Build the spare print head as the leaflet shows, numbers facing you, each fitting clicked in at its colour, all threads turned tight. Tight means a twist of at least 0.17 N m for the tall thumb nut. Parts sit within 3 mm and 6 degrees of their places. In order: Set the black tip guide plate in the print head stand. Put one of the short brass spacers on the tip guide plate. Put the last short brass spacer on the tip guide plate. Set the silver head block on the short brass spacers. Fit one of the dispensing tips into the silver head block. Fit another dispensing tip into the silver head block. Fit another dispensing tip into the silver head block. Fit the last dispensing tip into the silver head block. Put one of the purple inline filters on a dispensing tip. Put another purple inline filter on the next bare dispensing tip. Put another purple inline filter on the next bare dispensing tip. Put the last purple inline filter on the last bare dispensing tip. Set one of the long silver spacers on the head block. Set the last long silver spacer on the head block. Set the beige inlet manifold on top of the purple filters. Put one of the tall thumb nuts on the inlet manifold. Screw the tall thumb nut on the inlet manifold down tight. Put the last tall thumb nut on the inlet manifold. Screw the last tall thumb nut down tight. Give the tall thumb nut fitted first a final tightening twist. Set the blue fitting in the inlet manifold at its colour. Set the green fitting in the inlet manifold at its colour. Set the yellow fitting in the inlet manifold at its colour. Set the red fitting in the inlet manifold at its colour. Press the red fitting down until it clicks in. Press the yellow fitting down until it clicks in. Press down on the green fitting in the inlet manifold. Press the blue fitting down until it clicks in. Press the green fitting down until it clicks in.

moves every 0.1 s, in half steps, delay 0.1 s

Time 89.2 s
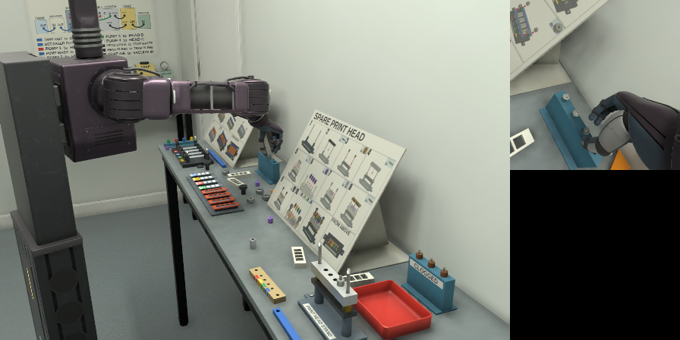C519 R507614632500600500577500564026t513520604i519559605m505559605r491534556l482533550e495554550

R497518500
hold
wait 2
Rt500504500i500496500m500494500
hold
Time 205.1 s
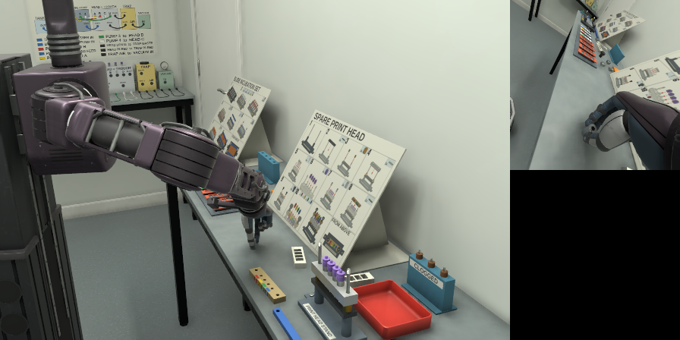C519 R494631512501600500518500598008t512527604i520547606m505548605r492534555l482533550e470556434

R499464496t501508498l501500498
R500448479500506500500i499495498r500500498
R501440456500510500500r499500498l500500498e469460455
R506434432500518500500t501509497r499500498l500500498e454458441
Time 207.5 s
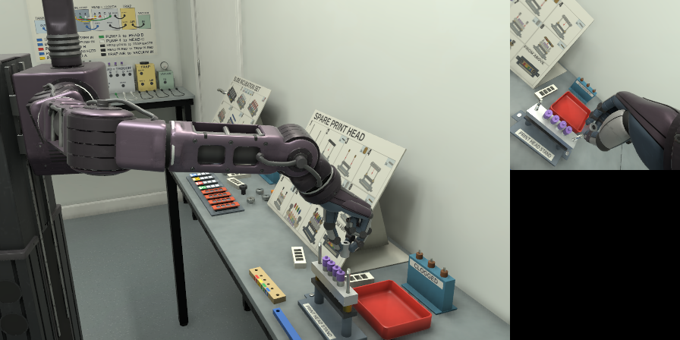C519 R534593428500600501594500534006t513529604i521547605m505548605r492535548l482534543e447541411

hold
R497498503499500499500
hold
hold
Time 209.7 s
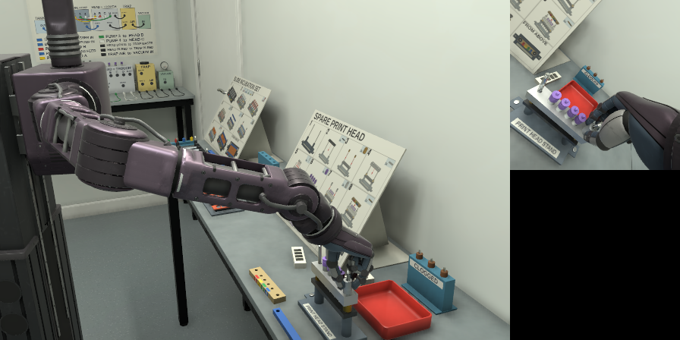C519 R535608428502600499594499534007t512528604i521547606m505548605r492536547l482535542e449546412

Rt500495499i500505499m500505499
Rt500490500i500512500m500511500r500499504l501498502
Rt500494500i499510500m500509500r500499503l500498505
Ri499506500r500498506l500499503
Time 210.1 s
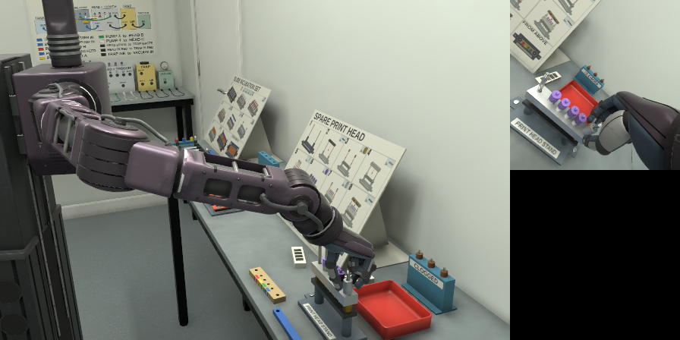C519 R535609428502600499594499534023t512521604i521556605m505556605r492536549l482534543e449547412

Rm501501500r500500503l500499505
Rr499501503
Rr500500502
hold
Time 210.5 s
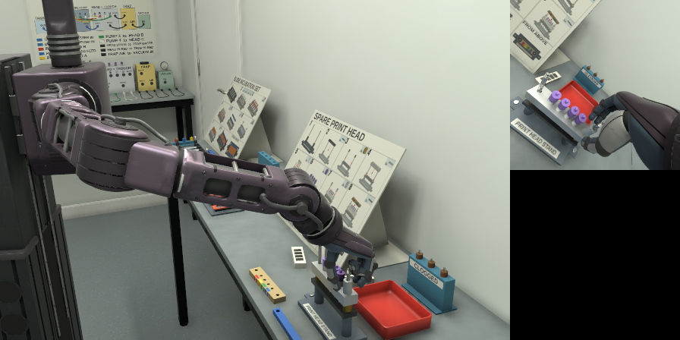C519 R535609428502600499594499534027t512519604i520559605m505559605r491535553l482532549e449547412

Rl500500501
Rr500499501
R497494503
R497478503
R497460503r500500501
R499442501e492474497
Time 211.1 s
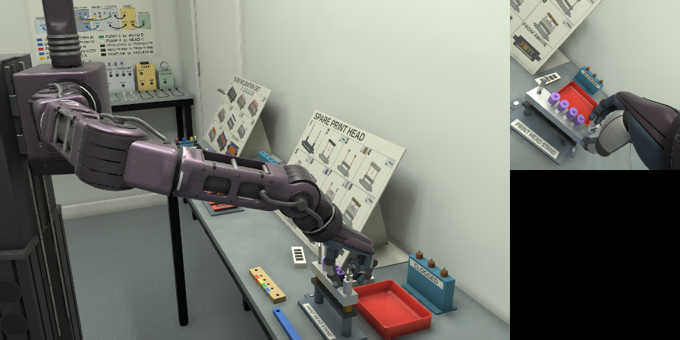C519 R535606428502600499594499534027t512519604i520559605m506559605r492534555l482532550e449546412

R497432503
R496434504500506500500
R493444504500512500500
R489448502500522500500
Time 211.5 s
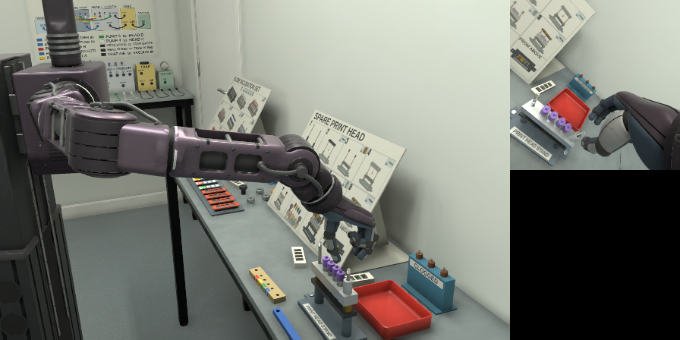C519 R534595428502600499595498532027t512519604i520559605m506559605r492534556l482532550e447541411

R484448504500532500500
R483446505500538500500
R481446506500542500500
R481446506501542501500
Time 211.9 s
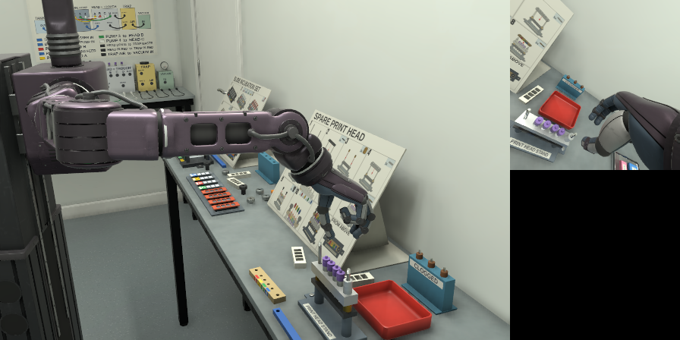C519 R532584428502600499599498511027t512519604i520559605m506559605r492534556l482532550e443538409

R481448506501542501500
R483450505500536500500
R483454505500532500500
R484460506500526500500e497480503
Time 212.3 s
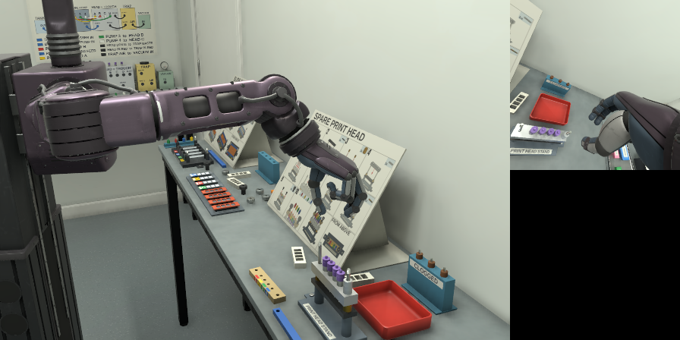C519 R528575429501600499599499485027t512519604i520559605m506559605r492534556l482532550e441534409

R486466505500520500500
R493478504
hold
R499498501
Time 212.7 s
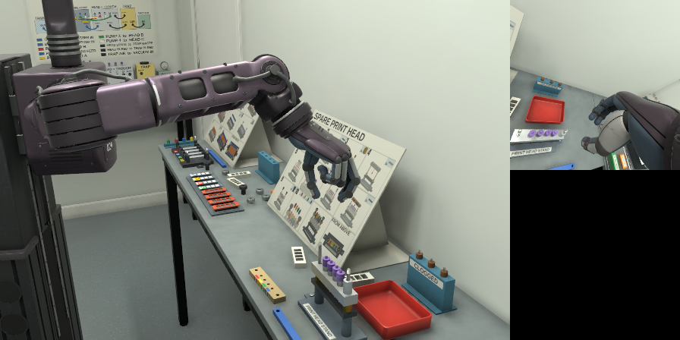C519 R526569429501600499596498474027t512519604i520559605m506559605r492534556l482532550e441532409

hold
hold
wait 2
B500505504
B500514510
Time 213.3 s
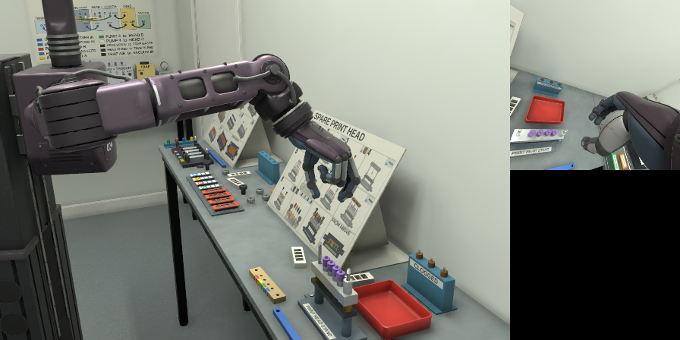C519 R526569429501600499597499474027t512519604i520559605m506559605r492534556l482532550e441531409

B500524518
R498494513500500500500 B499534525
R498496510 B499543532
B498550537
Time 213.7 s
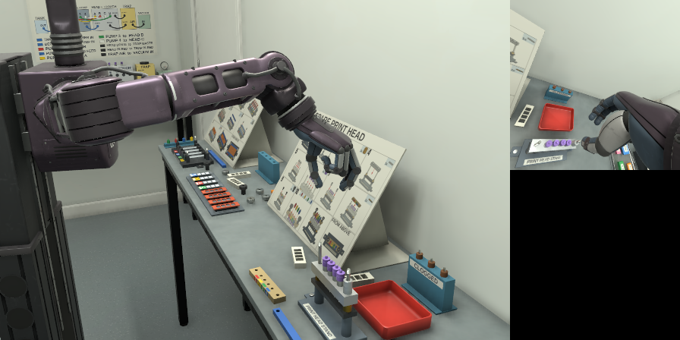C519 R529569445501600499598499479027t512519604i520559605m506559605r492534556l482532550e445531421

B498556542
B497562546
B497566549
B497568551
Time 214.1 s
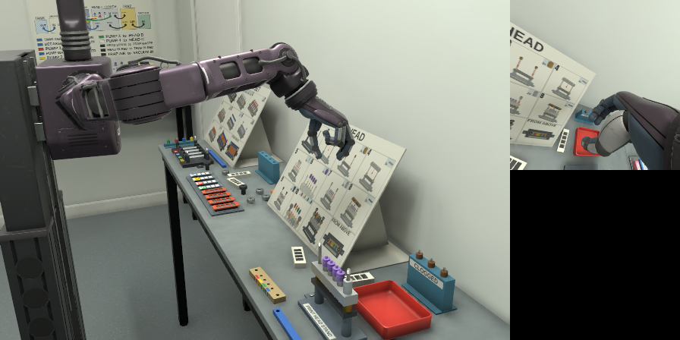C519 R534569486501600500600499491027t512519604i520559605m506559605r492534556l482532550e453531452

B497569552
B497568551
B497566549
B497563547
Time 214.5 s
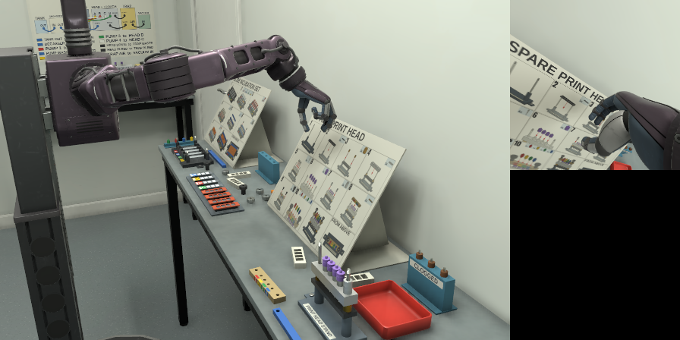C519 R532569540501600499600499506027t512519604i520559605m506559605r492534556l482532550e457531493

B498558544
B498552539
B499545533
B499536527
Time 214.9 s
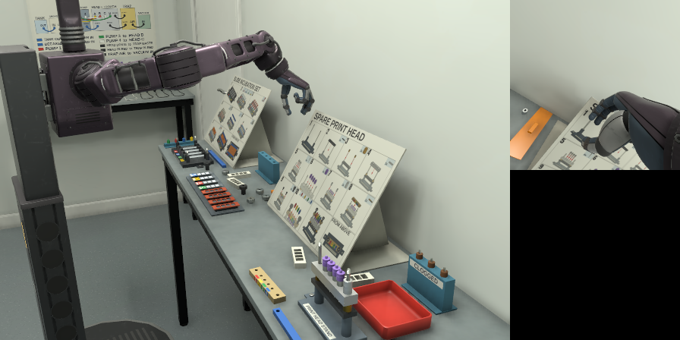C519 R524569584501600500598499519027t512519604i520559605m506559605r492534556l482532550e456532527

B500527521
B500518514
hold
hold
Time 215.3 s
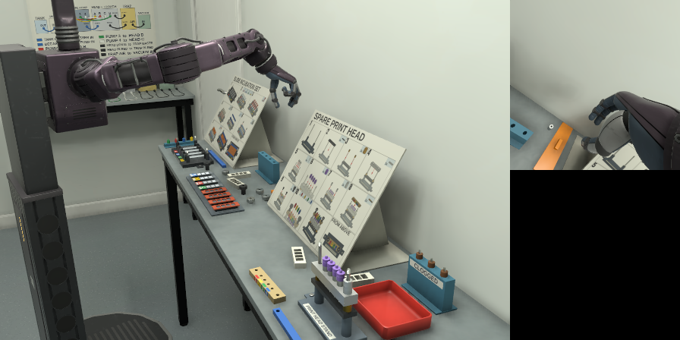C519 R517569606501600500597499526027t512519604i520559605m506559605r492534556l482532550e453532545

hold
hold
hold
hold
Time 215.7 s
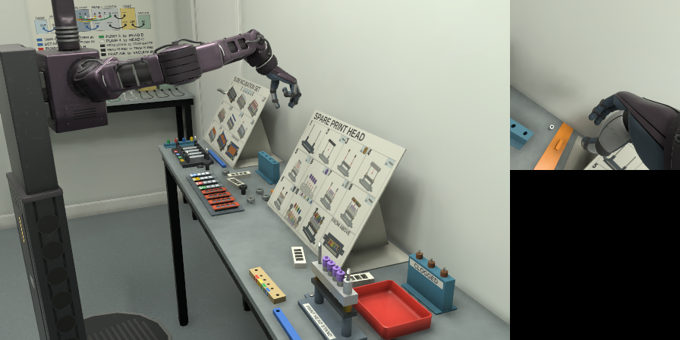C519 R518570604501600500597499525027t512519604i520559605m506559605r492534556l482532550e454532544

hold
hold
hold
hold
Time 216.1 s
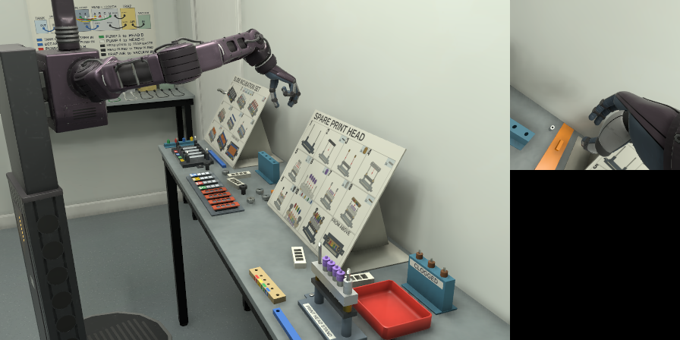C519 R518569605501600500597499526027t512519604i520559605m506559605r492534556l482532550e454532545

hold
R507518510500506500500
R518542519500512500500
R524572527500522500500
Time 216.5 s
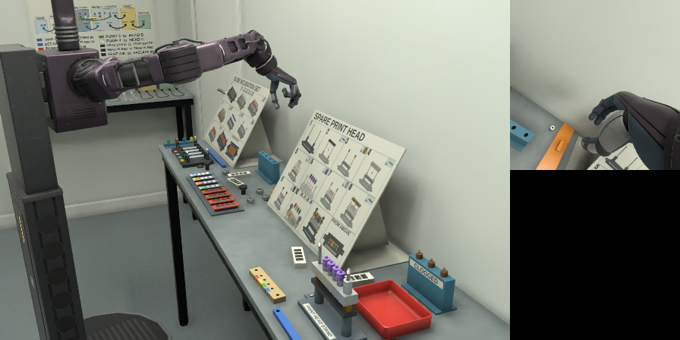C519 R518571606501600500597499523027t512519604i520559605m506559605r492534556l482532550e454532545

R527590529500532500500
R528602528500540500500
R527602527500542500500e532518568
R523602525500542500500
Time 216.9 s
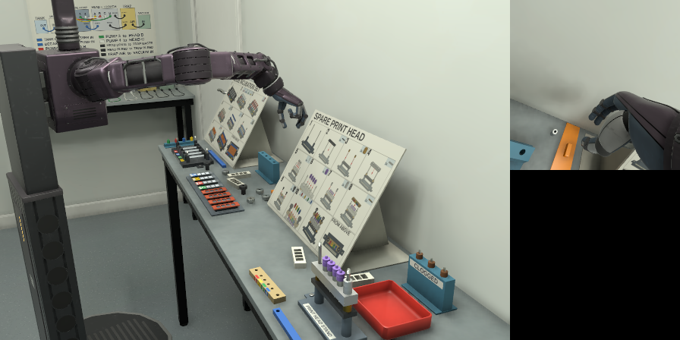C519 R524589611500600500600500502027t512519604i520559605m506559605r492534556l482532550e460534554

R522602524500542500500
R518602519500538500500
R515602516501534499500
R509588513501526499500
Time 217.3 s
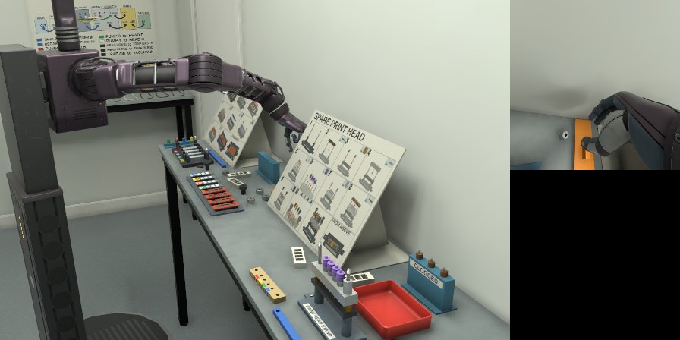C519 R529609615499600500597500475027t512519604i520559605m506559605r492534556l482532550e465541569

R505574509499516499500
R501552504499508499500
R499536501e502516520
R499516501
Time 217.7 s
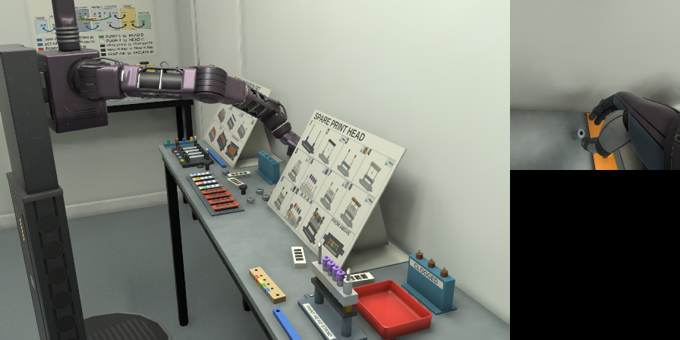C519 R530623617500600500594500465027t512519604i520559605m506559605r492534556l482532550e467550578

R499504501
hold
R497498500
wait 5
R497514500
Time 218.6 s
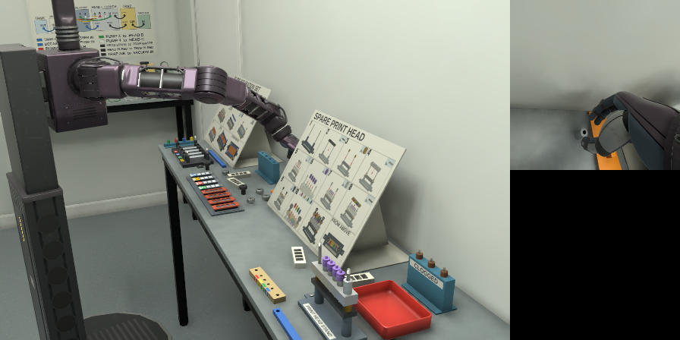C519 R530625617500600500594500465027t512519604i520559605m506559605r492534556l482532550e467550579

R496528498
R497534500
R497528500
R497516500
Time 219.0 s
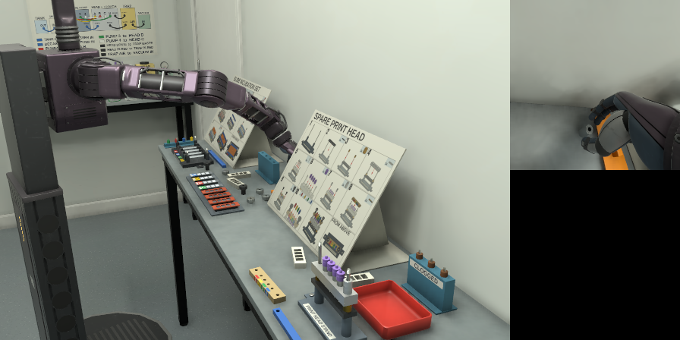C519 R530630617500600500594500465027t512519604i520559605m506559605r492534556l482532550e467553581

hold
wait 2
Rt500504500i500496500m500496500
hold
Rt500504500i500496500m500495500
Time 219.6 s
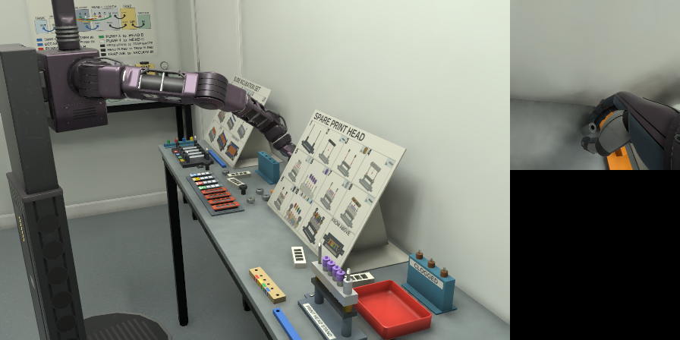C519 R530631616500600500594500465026t512520604i520558605m506558605r492534556l482532550e467554581

Rt500504500i500496500m500495500
Ri500496500m500495500
Rt500503500i500496500m500495500
Rt500503500i500496500m500495500
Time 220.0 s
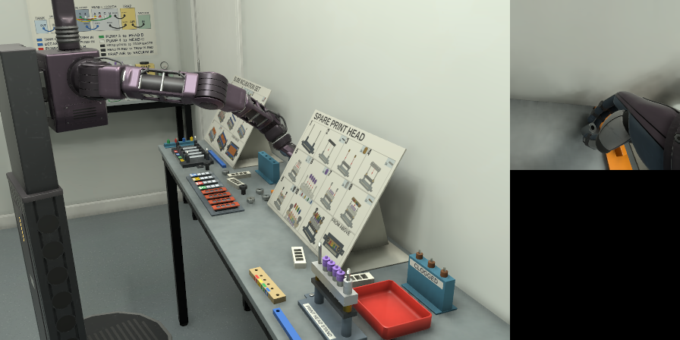C519 R530631616500600500594500465015t512525604i520553605m506552605r492534556l482532550e467554581

Rt500504500i500496500m500495500
Rt500502500i500496500m500495500
Ri500499500m500499500
Rt501507498i499498499m499498498r500500499l501501499
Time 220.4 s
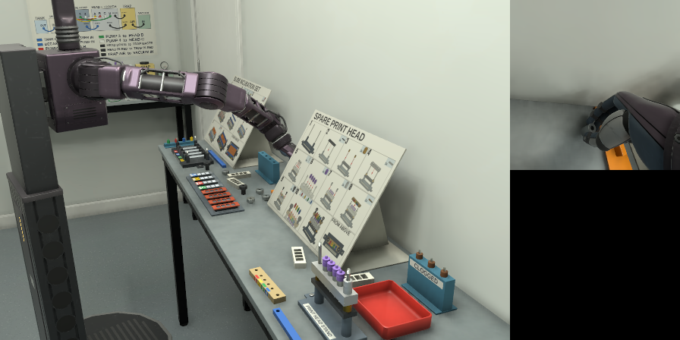C519 R530631616500600500594500465009t512526605i520549606m506547606r492534556l482532550e467554581

Rt501512496i499497498m499497497r500500497l501500498
R497488500t501513496i499495498m499495497
R497468500i499494498l501500498
R493440495501488499500t501510497r500500498l501500498
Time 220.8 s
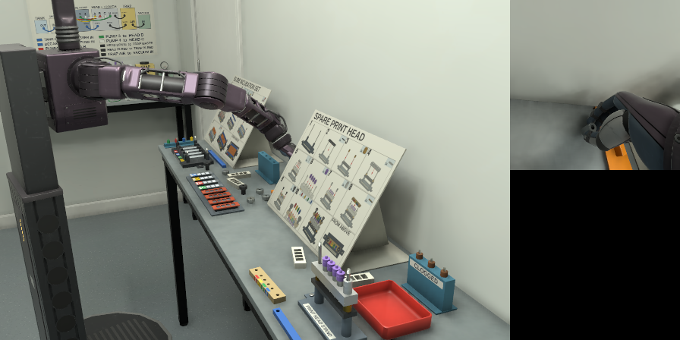C519 R530631616500600500594500465007t513529604i520550605m505547605r492534553l482533548e467554581

R484416485500468500500i499493498m500494498r500500498
R477400475500448500500t500508497i499494498m500495498r500500498l500500498
R473396471500432500500t500509497r500500498l500500498e471440394
R473396468500424500500t500510497r500500498
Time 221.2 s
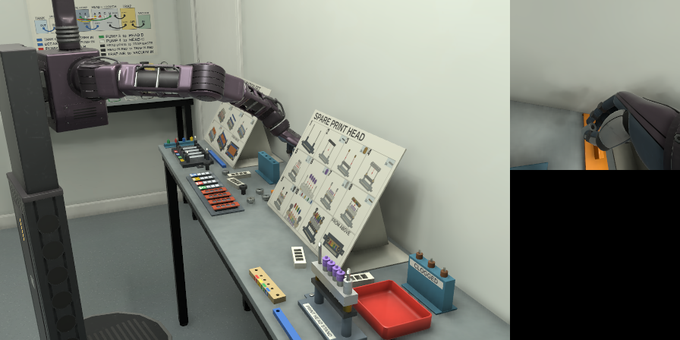C519 R528614613500600500599500488007t513529604i520549605m505547605r492534551l483533546e464543564

R472402469501420501500t500511497r500500498l500500498
R472404469501422501500r500501498l500501499
R474404469500422500500
R474408469500428500500
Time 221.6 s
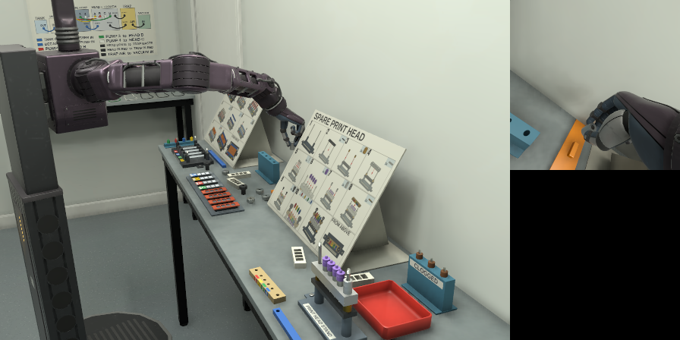C519 R523598608500600500594500533007t513529604i520549605m505547605r492534549l482533544e458539550

R474412472500436500500
R478424476500450500500i499494498r499501499l500501499
R482438481500462500500
R486460488499476501500
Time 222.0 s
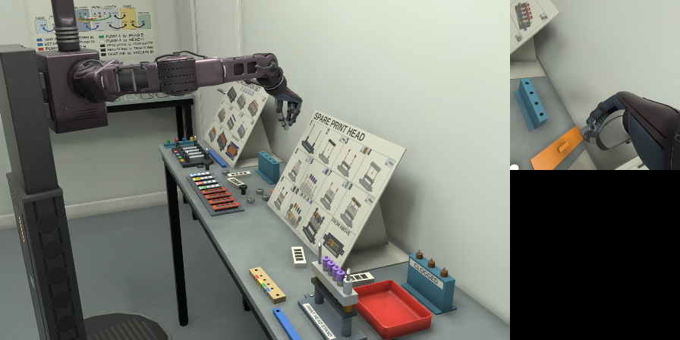C519 R519581602501600501572499569007t513529604i520549605m505547605r492535548l482534544e452538541

hold
R497494500
hold
hold
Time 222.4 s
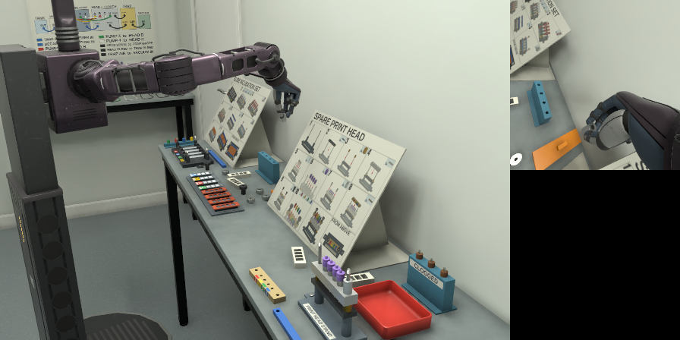C519 R518576600500600500564500577006t512529604i520549605m505547605r491535548l482535543e452537540

hold
hold
hold
R499500501
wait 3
B500498498
B500492491
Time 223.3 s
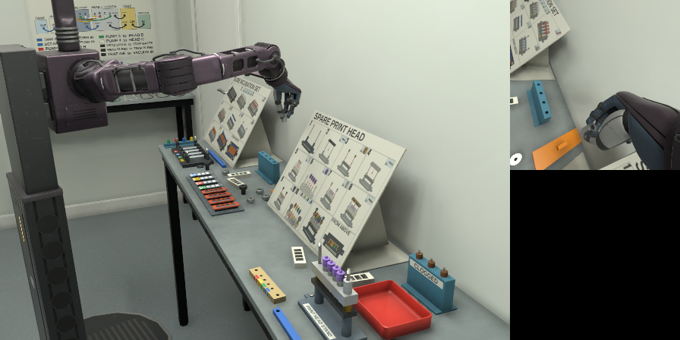C519 R518576600500600500564500576006t512529604i520549605m505547605r491535548l482535543e452537541

B499482481
B499473471
B498465463
B498457455
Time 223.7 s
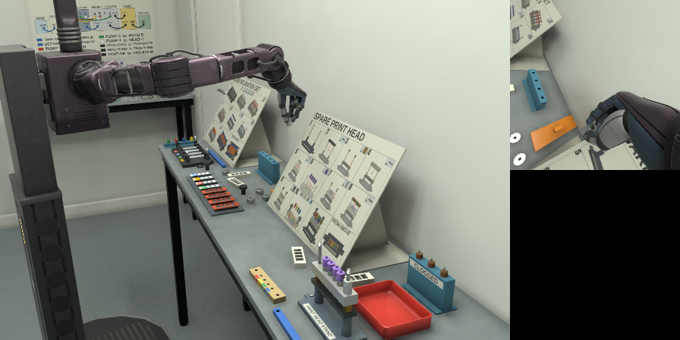C519 R521576583500600500569500572006t512529604i520549605m505547605r491535548l482535543e452537530

B497451449
Rt499510496r500501499l500501500 B497448444
B496444440
B496443440
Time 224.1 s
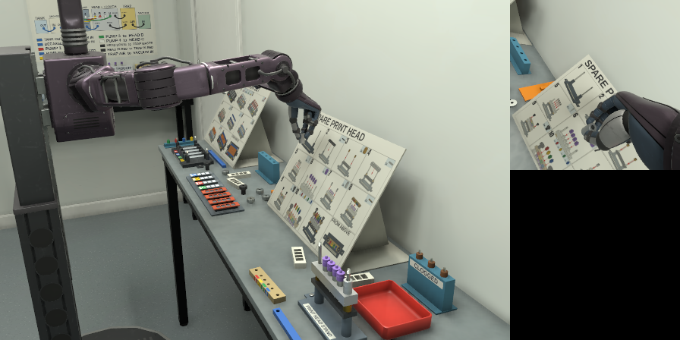C519 R526576538500600500580500560006t512529604i520549605m505547605r491536547l482535543e449537499

B495443440
B495446442
B496450446
B497454451
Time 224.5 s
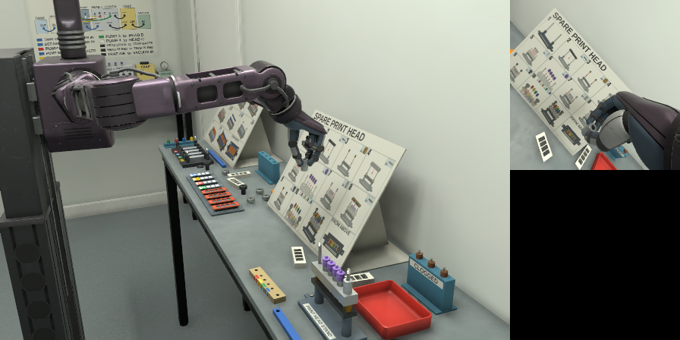C519 R521576487500600500589500546006t511529604i520548605m505547605r491536547l482536543e439537462

B498460457
R498500504 B499468466
B499476474
B499486485
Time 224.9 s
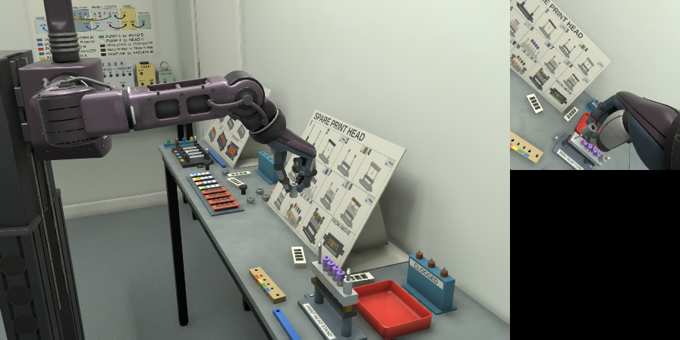C519 R514576454500600500594500535006t511529604i520548605m505547605r491536547l482536543e428537437

hold
hold
hold
hold
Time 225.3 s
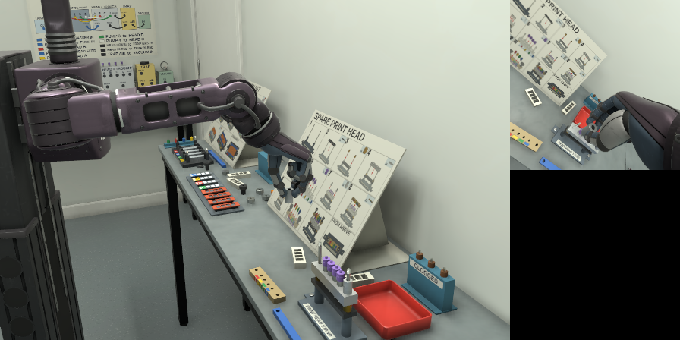C519 R512576450500600500594500533006t511529604i520548605m505547605r491536547l482536543e425537432

hold
Rt501510497i498494498
hold
hold
